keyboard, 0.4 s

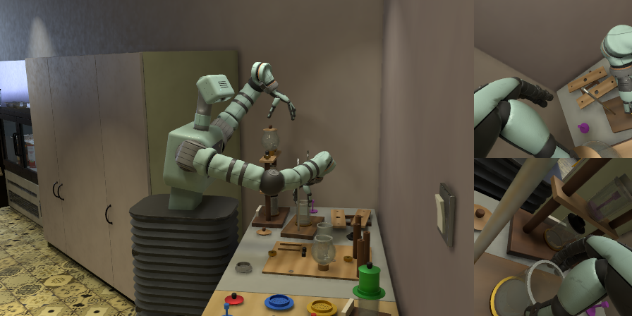R 251 583 1954, 0 100 0, -66 0 75, 51, tips 12 5 105, 18 69 105, 3 69 105. L 176 246 2070, -11 99 0, -99 -11 -5, 81, tips 13 10 103, 18 -89 104, 3 -90 105. Base. Camera 697, -1 20 98, 100 3 0

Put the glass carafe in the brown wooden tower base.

R> f10 x15
